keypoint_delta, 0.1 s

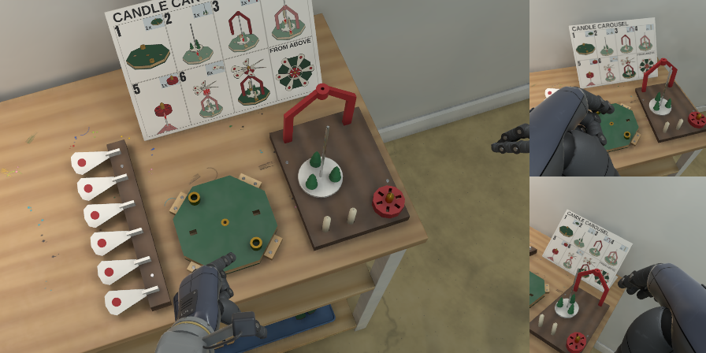R 368 907 435, -40 91 9, -44 -27 85, 96, tips 15 -12 123, 21 106 124, 4 106 125, -13 107 122, -28 104 102. L -36 949 278, 53 82 22, 38 0 -92, 72, tips 15 12 123, 15 -106 124, 6 -44 75, -10 -40 66, -21 -39 60. Base. Camera 1307, -1 90 44, 100 1 0

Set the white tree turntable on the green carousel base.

R529520507475483473499506489t500500500 L500500500498500504502500496t500500500i500500500m500500500r500500500l500500500
